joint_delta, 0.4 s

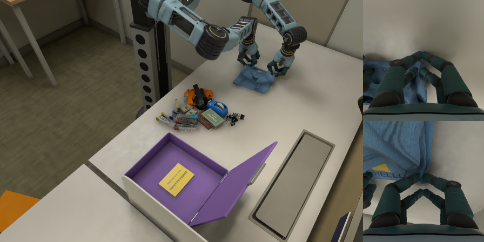R joints 74 17 -101 99 -117 66 92, 413 44 772, 16 19 -97, -99 8 -14, 0, tips 19 -11 129, 19 6 128, -19 5 128, -19 -6 128. L joints 75 -10 -95 27 -100 86 34, 555 39 771, -9 18 -98, 99 -9 -10, 0, tips 19 3 132, 19 -7 133, -19 -17 130, -19 0 131. Torso joints 651. Base. Camera 586 -1025 1563, -29 57 -77, 89 45 0

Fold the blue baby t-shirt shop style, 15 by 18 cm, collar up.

R522514522528527524499499t500513495i500483491m500485492r500516491 L531562505633502526568500t500482489i500529481m500526488r500476484 B500500500
